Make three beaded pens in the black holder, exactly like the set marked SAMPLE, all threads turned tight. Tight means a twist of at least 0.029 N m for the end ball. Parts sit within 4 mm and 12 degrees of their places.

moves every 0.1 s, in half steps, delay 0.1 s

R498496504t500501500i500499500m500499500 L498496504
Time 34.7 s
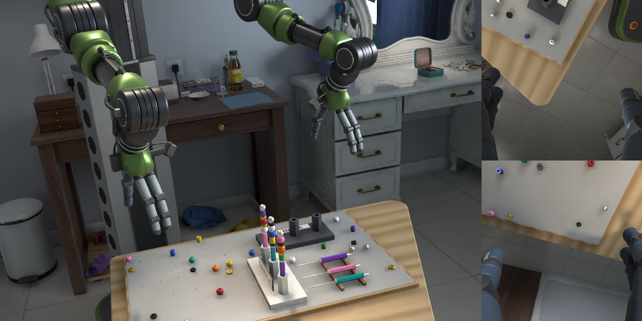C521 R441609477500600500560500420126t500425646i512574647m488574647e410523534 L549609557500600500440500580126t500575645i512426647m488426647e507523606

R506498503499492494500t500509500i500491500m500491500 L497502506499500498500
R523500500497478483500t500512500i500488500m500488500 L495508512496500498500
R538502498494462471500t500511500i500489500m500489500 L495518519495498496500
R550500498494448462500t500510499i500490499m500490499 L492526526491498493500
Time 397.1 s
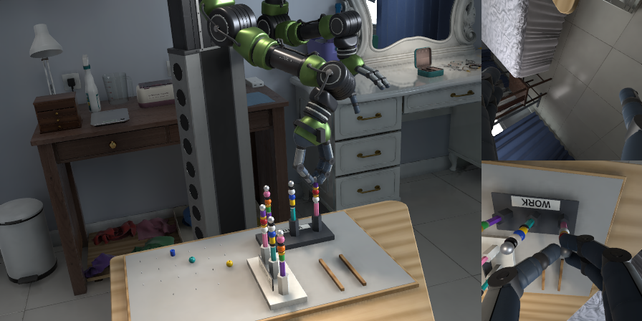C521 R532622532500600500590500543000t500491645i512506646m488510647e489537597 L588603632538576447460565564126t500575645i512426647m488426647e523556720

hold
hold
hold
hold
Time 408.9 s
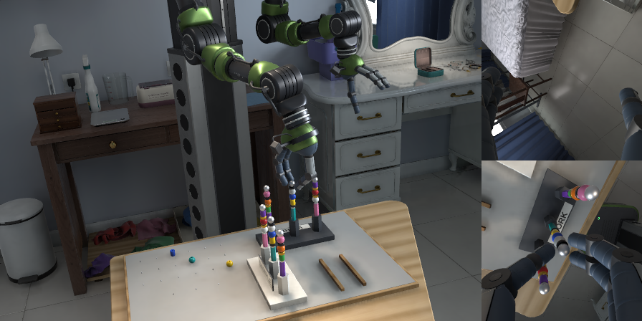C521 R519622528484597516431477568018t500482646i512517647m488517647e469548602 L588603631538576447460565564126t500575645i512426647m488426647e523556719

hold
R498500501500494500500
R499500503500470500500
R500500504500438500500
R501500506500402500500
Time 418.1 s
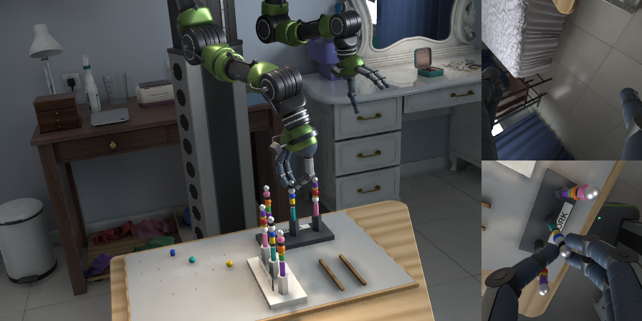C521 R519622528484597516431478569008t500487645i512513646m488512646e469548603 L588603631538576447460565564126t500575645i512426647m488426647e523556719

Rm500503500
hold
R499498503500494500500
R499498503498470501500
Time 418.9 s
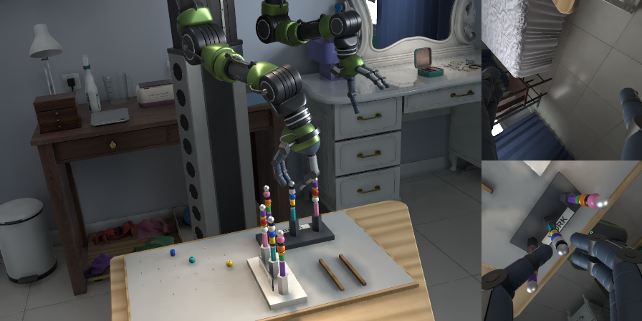C521 R519622529478597508409477534019t500481645i512518646m488518647e469548602 L588603631538576447460565564126t500575645i512426647m488426647e523556719

R501500509500350500500
R501500509502348499500
R500498507502346499500
R499498505502346499500
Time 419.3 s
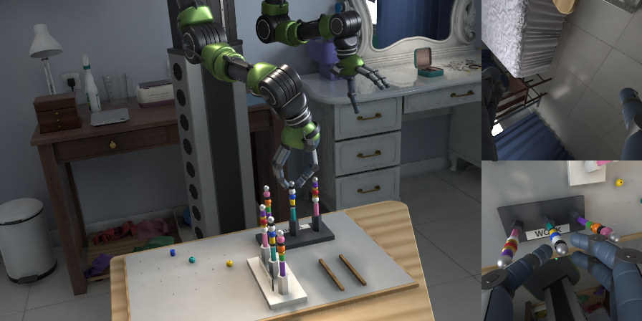C521 R519622529478597490412476459019t500481645i512518646m488518647e470547600 L588603631538576447460565564126t500575645i512426647m488426647e523556719

R497498506502346499500
R494498506502346499500
R494498506502346499500
R493498504503346501500
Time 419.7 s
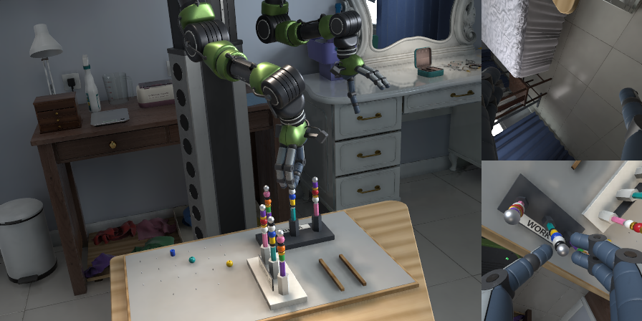C521 R518622529493597477470476408019t500481645i512518646m488518647e472545597 L588603631538576447460565564126t500575645i512426647m488426647e523556719

R493498504503346501500
R493498504504346502500
R494498501501346502500
R493498500501346502500
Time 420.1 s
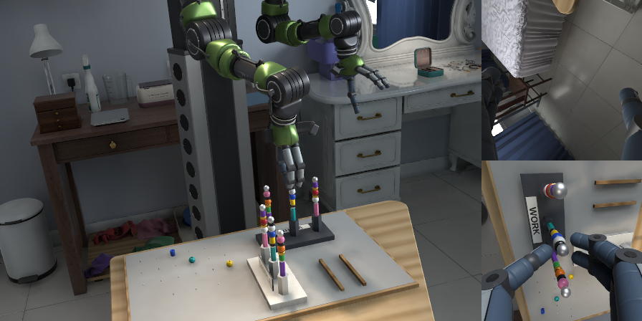C521 R518622529512597479547476415019t500481645i512518646m488518647e473544596 L588603631538576447460565564126t500575645i512426647m488426647e523556719

R495498499501346502500
R495498499501346502500
R496498498499346503500
R496498498499346503500
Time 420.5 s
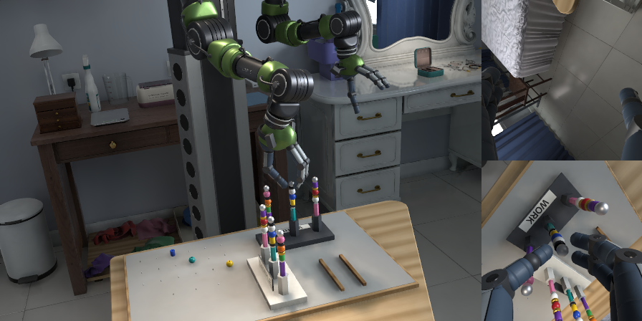C521 R518622529523597494594476476019t500481645i512518646m488518647e474544597 L588603631538576447460565564126t500575645i512426647m488426647e523556719

R498498497499344503500
R500498496499344503500
R500500496498346501500
R501498497497346502500
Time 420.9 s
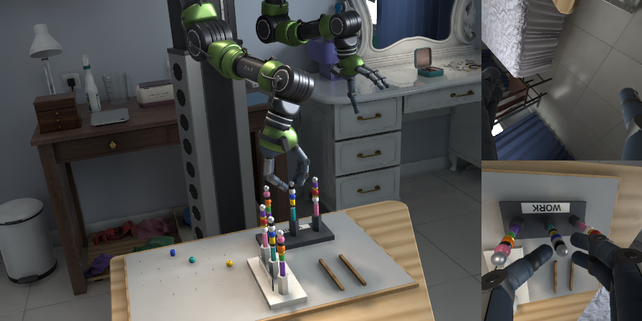C521 R518622528520597513581476553019t500481645i512518646m488518647e473546600 L588603631538576447460565564126t500575645i512426647m488426647e523556719

R502498496496346500500
R503498498496346500500
R504498500497348499500
R503498498497362499500
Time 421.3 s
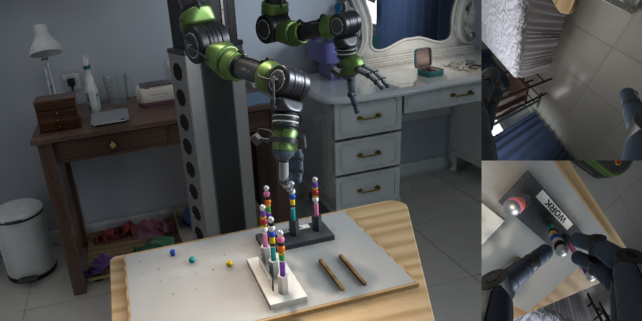C521 R519622528504597523517476596019t500481645i512518646m488518647e471548602 L588603632538576447460565564126t500575645i512426647m488426647e523556719

R502498499497382499500
R502498499497420499500
R500498500497454499500
hold
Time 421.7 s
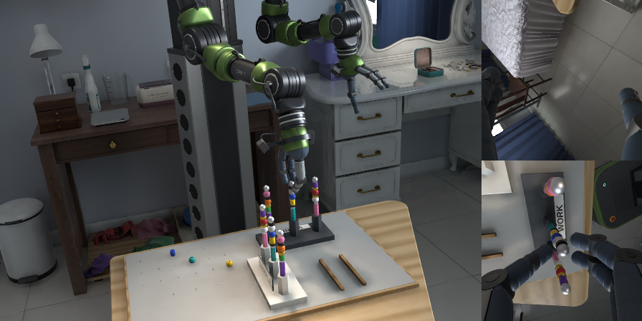C521 R519622528492597521467477592019t500481645i512518646m488518647e470548603 L588603631538576447460565564126t500575645i512426647m488426647e523556719

hold
hold
hold
Rt500504500i500497500m500496500
Ri500496500m500495500
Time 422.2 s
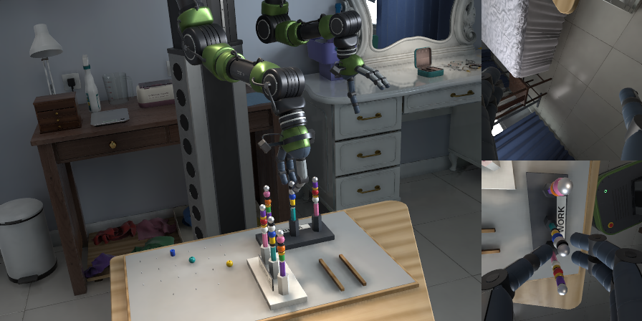C521 R519622528492598521464478591019t500481645i512518646m488518647e469549603 L588603631538576447460565564126t500575645i512426647m488426647e523556719

Rt500504500i500496500
Rt500504500i500496500m500495500
Rt500504500i500496500m500495500
Rt500504500i500496500m500495500
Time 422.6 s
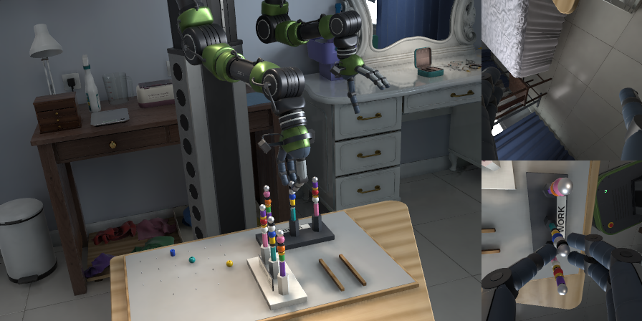C521 R519622528492598521464478591009t500486645i512513646m488512647e469549603 L588603631538576447460565564126t500575645i512426647m488426647e523556719

Rt500504500i500496500m500495500
Rt500499500i500495500m500495500
Rt500501499i500499499m500499499
Rt500505498i500497498m500497498
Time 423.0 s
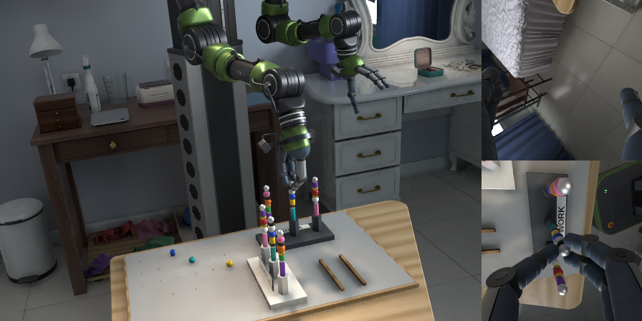C521 R519622528492598521464478591004t500488646i512510647m488508647e469548603 L588603631538576447460565564126t500575645i512426647m488426647e523556719

R498500501500506500500t500507497
R497498502500528500500t500506498
R497498502500558500500i500497499
R495496503500594500500i500496499m500497499
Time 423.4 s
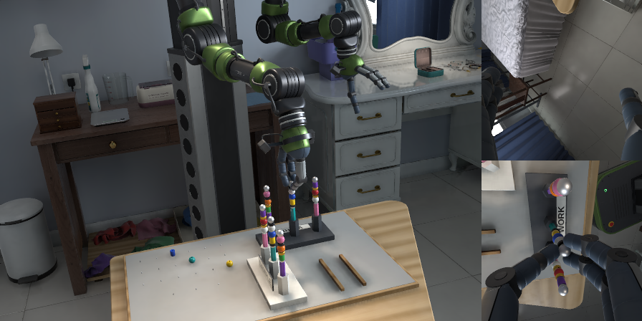C521 R519622528493597521471478593002t500490645i512511646m488508646e469548603 L588603631538576447460565564126t500575645i512426647m488426647e523556719

R492498502500620500500t500504499
R492498502500638500500
R492498502500646500500
R492498502501650502500
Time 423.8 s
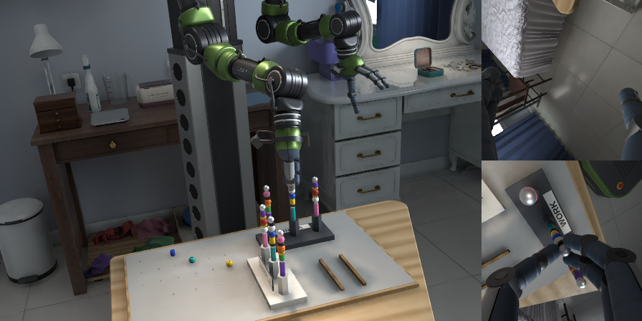C521 R518622528505597523521477595002t500490645i512510646m488508646e470548603 L588603631538576447460565564126t500575645i512426647m488426647e523556719

R493498504499650503500
R493498504499650503500
R494498506499648503500
R495498508499648503500
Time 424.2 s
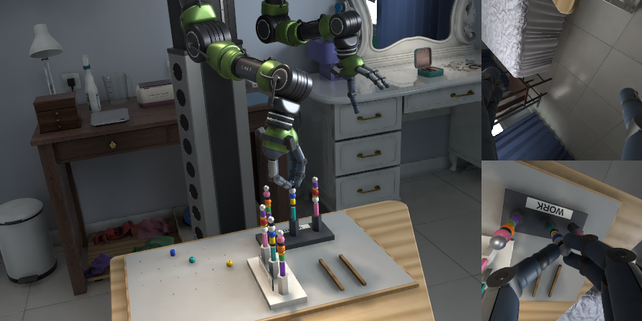C521 R518622529520597513582477552002t500490645i512510646m488508646e472546600 L588603631538576447460565564126t500575645i512426647m488426647e523556719

R497498506501648502500
R498498508501650502500
R498498508501650502500
R500498507501650502500
